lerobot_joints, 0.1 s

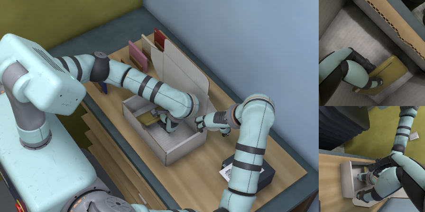R joints 53 31 -15 95 144 -137 -22, 447 -111 251, 20 19 -96, -62 78 3, 51, tips 13 8 105, 18 72 106, 3 71 105. L joints 61 21 -67 78 102 -134 24, 439 132 43, -1 87 -50, 0 50 87, 12, tips 13 -23 105, 18 -46 107, 3 -49 105. Torso joints 332. Base. Camera -113 -625 1334, 36 49 -79, 81 -58 1
{"right_j1.pos": 52.8, "right_j2.pos": 30.5, "right_j3.pos": -15.5, "right_j4.pos": 94.8, "right_j5.pos": 143.8, "right_j6.pos": -136.9, "right_j7.pos": -22.2, "right_grip.pos": 64, "right_thumb_x.pos": 12.8, "right_thumb_y.pos": 7.5, "right_thumb_z.pos": 104.6, "right_index_x.pos": 17.7, "right_index_y.pos": 71.5, "right_index_z.pos": 105.6, "right_middle_x.pos": 3.5, "right_middle_y.pos": 71.4, "right_middle_z.pos": 105.3, "left_j1.pos": 60.8, "left_j2.pos": 21.4, "left_j3.pos": -66.6, "left_j4.pos": 77.6, "left_j5.pos": 101.6, "left_j6.pos": -134.3, "left_j7.pos": 23.9, "left_grip.pos": 15, "left_thumb_x.pos": 12.8, "left_thumb_y.pos": -23.5, "left_thumb_z.pos": 105.2, "left_index_x.pos": 18.4, "left_index_y.pos": -46.2, "left_index_z.pos": 106.6, "left_middle_x.pos": 3.1, "left_middle_y.pos": -49.4, "left_middle_z.pos": 105.1, "t1.pos": 332.0, "forward.pos": 0.0, "left.pos": 0.0, "turn_left.pos": 0.0}

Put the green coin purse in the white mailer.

{"right_j1.pos": 52.8, "right_j2.pos": 30.5, "right_j3.pos": -15.5, "right_j4.pos": 94.8, "right_j5.pos": 143.8, "right_j6.pos": -136.9, "right_j7.pos": -22.2, "right_grip.pos": 64, "right_thumb_x.pos": 12.9, "right_thumb_y.pos": 6.8, "right_thumb_z.pos": 104.7, "right_index_x.pos": 17.7, "right_index_y.pos": 72.0, "right_index_z.pos": 105.7, "right_middle_x.pos": 3.4, "right_middle_y.pos": 71.6, "right_middle_z.pos": 105.3, "left_j1.pos": 60.7, "left_j2.pos": 20.1, "left_j3.pos": -66.0, "left_j4.pos": 76.6, "left_j5.pos": 100.3, "left_j6.pos": -132.8, "left_j7.pos": 23.0, "left_grip.pos": 30, "left_thumb_x.pos": 12.8, "left_thumb_y.pos": -16.5, "left_thumb_z.pos": 104.2, "left_index_x.pos": 18.4, "left_index_y.pos": -61.2, "left_index_z.pos": 104.6, "left_middle_x.pos": 3.1, "left_middle_y.pos": -57.4, "left_middle_z.pos": 105.1, "t1.pos": 332.0, "forward.pos": 0.2, "left.pos": -0.1, "turn_left.pos": 0.0}
